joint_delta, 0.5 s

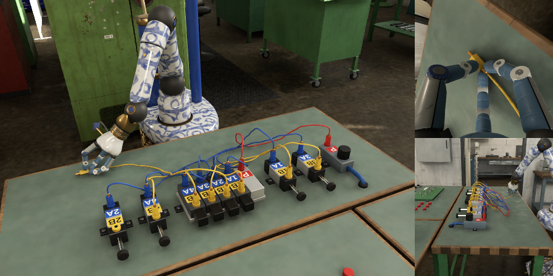R joints 15 23 -23 124 -81 28 -54, 369 -395 14, 2 -72 -69, -2 69 -72, 10, tips 0 -18 145, 10 3 145, -9 3 145. Torso joints 431. Base. Camera 1383 -368 701, -79 31 -53, 39 92 -3

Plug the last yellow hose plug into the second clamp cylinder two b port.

R516461518481594521415490t500500502i492501497m508500497 B500500500
